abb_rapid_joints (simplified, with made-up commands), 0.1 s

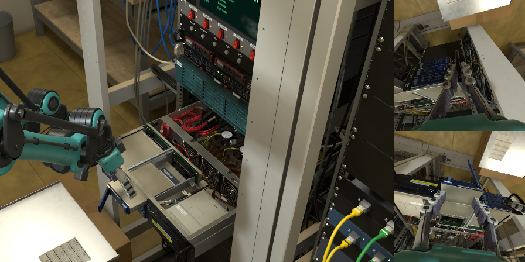R joints -37 39 134 -11 76 39, 551 161 112, 30 0 -95, 0 100 0, 67. L joints 25 39 154 12 66 -27, 573 374 58, 45 0 -89, 0 100 0, 7. Torso joints 254. Camera 78 -712 1125, 48 59 -64, 79 -61 3
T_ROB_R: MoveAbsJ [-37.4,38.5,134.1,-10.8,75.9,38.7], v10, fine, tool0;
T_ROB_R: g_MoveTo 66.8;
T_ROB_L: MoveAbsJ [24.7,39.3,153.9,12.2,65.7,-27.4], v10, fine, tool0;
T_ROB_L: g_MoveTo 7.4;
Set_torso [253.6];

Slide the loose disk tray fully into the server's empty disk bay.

T_ROB_R: MoveAbsJ [-39.5,36.4,138.6,-14.5,73.3,41.5], v200, fine, tool0;
T_ROB_R: g_MoveTo 36.2;
T_ROB_L: MoveAbsJ [24.8,39.1,153.9,12.2,65.7,-27.6], v10, fine, tool0;
T_ROB_L: g_MoveTo 0.1;
